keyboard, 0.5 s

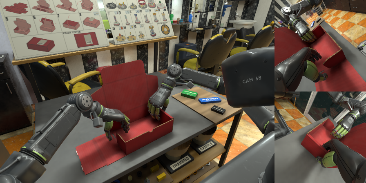R 94 477 603, 0 100 -1, -74 -1 -67, 4, tips 17 41 123, 21 61 125, 4 59 125, -12 57 121, -27 58 109. L -94 471 489, 4 100 3, -84 5 -55, 58, tips 15 -10 125, 21 -83 125, 4 -84 125, -13 -84 122, -27 -86 109. Base. Camera 1366, -2 49 87, 100 3 0

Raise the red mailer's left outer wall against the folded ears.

R> x4 L> a45 r62 s40 i2 l4 little 0 1 0
